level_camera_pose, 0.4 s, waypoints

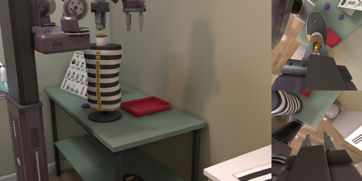R -6 139 1461, 1 100 0, 96 -1 -28, 45. L -183 149 1674, -1 100 0, 52 0 85, 27. Base. Camera 1366, 0 28 96, 100 1 0
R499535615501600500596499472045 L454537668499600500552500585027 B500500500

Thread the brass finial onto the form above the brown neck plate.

R499535615500600500596500472045 L455540668499600500552500585000
